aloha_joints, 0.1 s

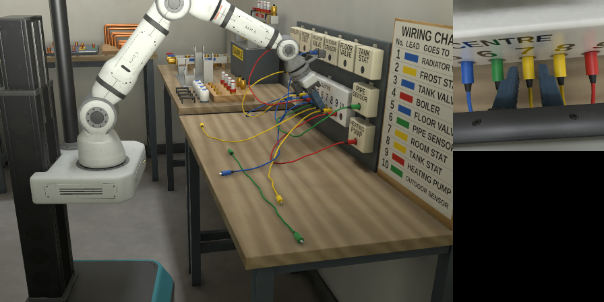R joints -7 31 87 4 29 -7, 759 98 133, 54 11 -83, 19 -98 0, 23. Torso joints 333. Base. Camera 417 -1463 526, 2 94 -33, 100 -2 0
[-0.128, 0.537, 1.514, 0.077, 0.508, -0.123, 0.21, 0.333, 0.000, 0.000, 0.000]

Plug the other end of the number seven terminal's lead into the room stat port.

[-0.114, 0.459, 1.569, 0.125, 0.536, -0.205, 0.21, 0.333, 0.000, 0.000, 0.000]
